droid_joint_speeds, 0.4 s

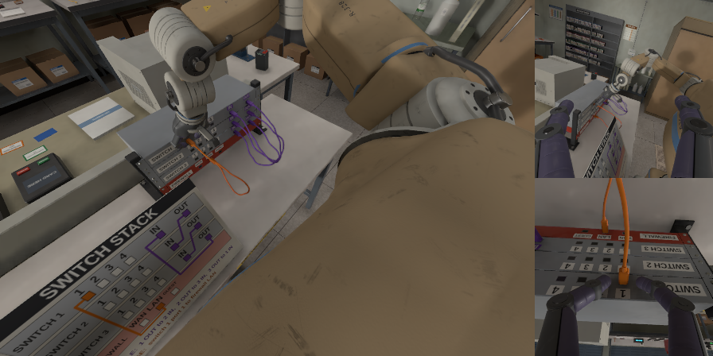R joints 109 28 -113 108 -67 -18 78, 494 -218 1017, 49 -2 -87, 1 100 -2, 31, tips 0 -25 146, 0 23 146. L joints 35 75 -2 130 -31 37 -152, 319 181 1325, 20 -98 -7, -93 -21 30, 126, tips 0 75 146, 0 -74 147. Torso joints 557. Base. Head -50 56. Camera 64 -53 1415, 36 -43 -83, -77 -64 0

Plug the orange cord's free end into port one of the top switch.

[0.19, 0.32, 0.03, 0.19, -0.08, 0.13, -0.14, 0.76, 0.000, 0.000, 0.000, 0.000, 0.000, 0.000, 0.02, 0.00, -0.01, 0.00, -0.01, 0.00, 0.00, 0.00, 0.000, 0.000, 0.000, 0.000, 0.000, 0.000, -0.001, 0.000, 0.000, 0.000, 0.00, 0.00]
